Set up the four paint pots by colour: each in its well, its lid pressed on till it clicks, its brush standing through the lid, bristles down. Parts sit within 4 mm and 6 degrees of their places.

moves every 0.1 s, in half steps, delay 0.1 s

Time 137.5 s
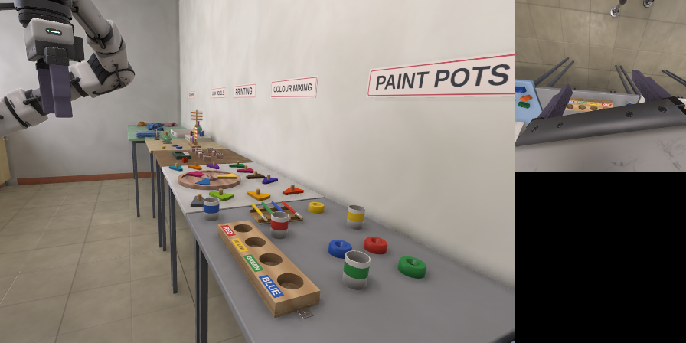C514 R416511364500600500431500573110e399484447

hold
B501499500
B502496500
B504491500
B507486500
B510481500
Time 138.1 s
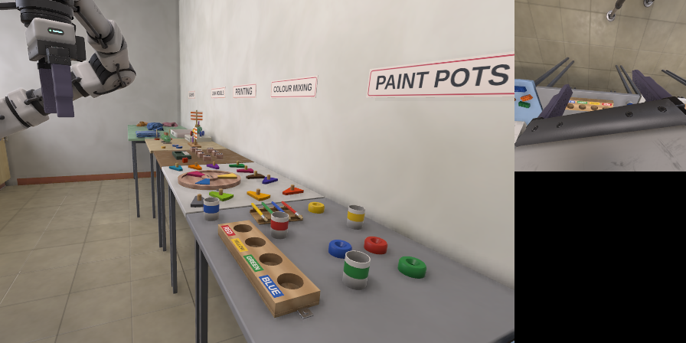C514 R418511364500600500431500573110e402484446

B512476500
B514472500
B515469500
B517466500
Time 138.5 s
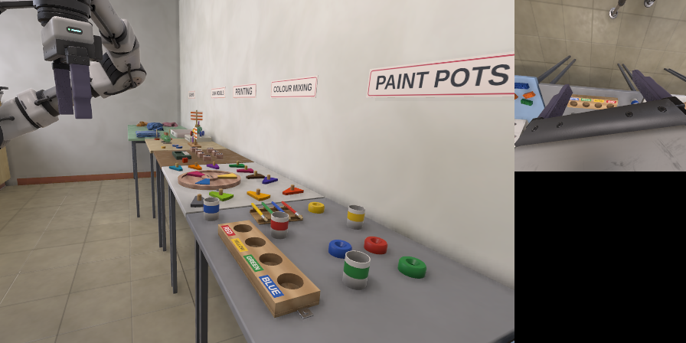C514 R429511360500600500431500573110e413484442

B519462500
B521459499
B522457499
B522455500
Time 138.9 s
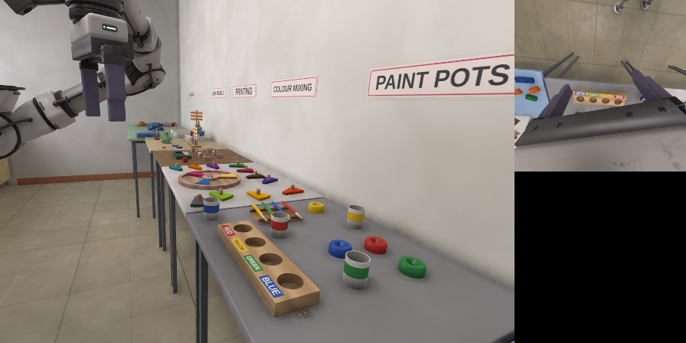C514 R445511354500600500431500573110e430484435

B523454500
B523453500
B524453499
B524453500
